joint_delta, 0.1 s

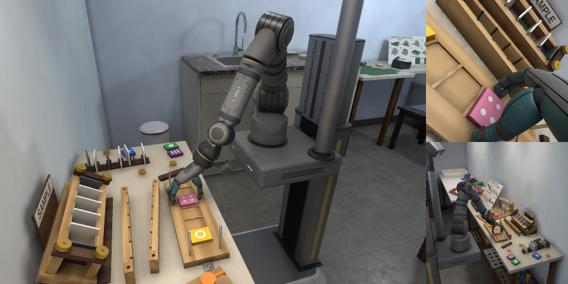R joints -62 24 -27 131 -96 12 133, 408 188 31, -1 -1 -100, 100 -1 -1, 64, tips 13 2 105, 20 80 105, 6 77 105. Torso joints 507. Base. Camera 532 837 540, -27 -86 -44, -96 29 1

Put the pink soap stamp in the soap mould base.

R500499499499513498486499t500500500i500496501m500503500 B500500500
